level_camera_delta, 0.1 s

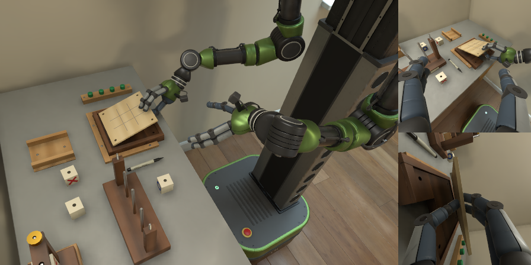R -96 732 725, -67 4 -74, -13 -99 7, 0, tips 0 -16 143, 12 2 145, -12 1 144. L 82 596 554, -82 50 26, 31 0 95, 126, tips 0 75 145, 12 -74 147, -12 -74 147. Base. Camera 1619, 9 75 65, 99 -11 0

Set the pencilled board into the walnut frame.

R498505502501500501499t500515494i500483490m500484491 B500500500
